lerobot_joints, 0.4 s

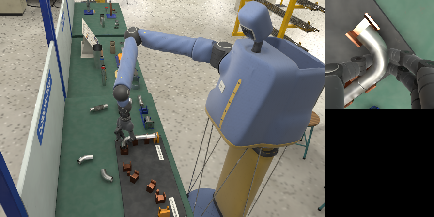R joints 90 45 -114 116 -69 -11 -152, 626 -245 67, -1 -2 -100, 66 -75 1, 23, tips 0 -23 176, 15 22 177, -15 23 177. Torso joints 843. Base. Camera 838 941 1240, -28 -75 -60, -95 29 8
{"j1.pos": 89.6, "j2.pos": 44.5, "j3.pos": -114.2, "j4.pos": 115.8, "j5.pos": -69.4, "j6.pos": -10.7, "j7.pos": -152.0, "grip.pos": 15, "thumb_x.pos": 0.0, "thumb_y.pos": -23.0, "thumb_z.pos": 175.6, "index_x.pos": 15.2, "index_y.pos": 22.4, "index_z.pos": 177.2, "middle_x.pos": -15.2, "middle_y.pos": 22.6, "middle_z.pos": 177.2, "t1.pos": 843.5, "forward.pos": 0.0, "left.pos": 0.0, "turn_left.pos": 0.0}

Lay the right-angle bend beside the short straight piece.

{"j1.pos": 89.7, "j2.pos": 44.6, "j3.pos": -114.1, "j4.pos": 115.9, "j5.pos": -69.5, "j6.pos": -10.6, "j7.pos": -152.0, "grip.pos": 21, "thumb_x.pos": 0.0, "thumb_y.pos": -28.1, "thumb_z.pos": 175.7, "index_x.pos": 15.2, "index_y.pos": 27.4, "index_z.pos": 177.6, "middle_x.pos": -15.2, "middle_y.pos": 27.5, "middle_z.pos": 177.6, "t1.pos": 843.2, "forward.pos": 0.0, "left.pos": 0.0, "turn_left.pos": 0.0}
